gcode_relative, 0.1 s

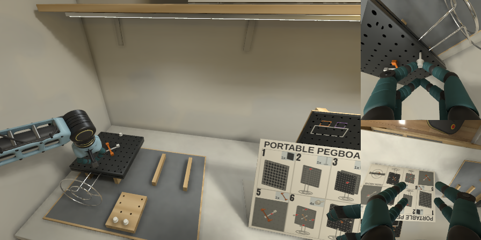R 382 -213 1155, 32 11 -94, -32 95 0, 55, tips 19 -36 131, 19 35 131, -19 36 131, -19 -36 131. L 440 507 1010, 24 37 -89, -83 55 1, 7, tips 19 10 131, 19 -13 130, -19 -6 128, -19 5 128. Base. Head 21 34. Camera 135 33 1486, 77 30 -57, 36 -93 0

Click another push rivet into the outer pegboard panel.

T1 G91 G1 X0.0 Y0.0 Z0.0 A0.0 B0.0 C0.0 S55.5
T2 G91 G1 X0.1 Y0.1 Z-1.2 A0.0 B0.0 C0.0 S0.0
